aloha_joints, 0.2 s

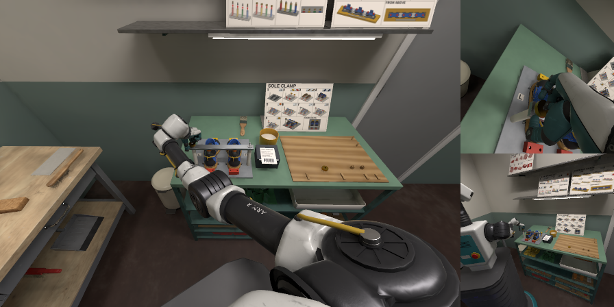R joints 54 -11 38 -36 -69 54, 690 -182 149, 1 -1 -100, 76 -65 1, 19, tips 16 23 106, 17 71 108, 7 44 73, -10 42 64, -21 39 59. Torso joints 455. Base. Head -30 45. Camera 64 -43 710, 61 -35 -71, -50 -87 0
[0.941, -0.191, 0.669, -0.628, -1.200, 0.940, 0.20, 0.016, 0.023, 0.106, 0.017, 0.071, 0.108, 0.007, 0.044, 0.073, -0.010, 0.042, 0.064, -0.021, 0.039, 0.059, 0.455, 0.000, 0.000, 0.000, -0.524, 0.785]

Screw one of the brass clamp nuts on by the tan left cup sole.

[0.941, -0.191, 0.670, -0.628, -1.200, 0.940, 0.28, 0.016, 0.018, 0.106, 0.016, 0.076, 0.107, 0.007, 0.044, 0.075, -0.010, 0.041, 0.065, -0.021, 0.039, 0.060, 0.455, 0.000, 0.000, 0.000, -0.522, 0.784]
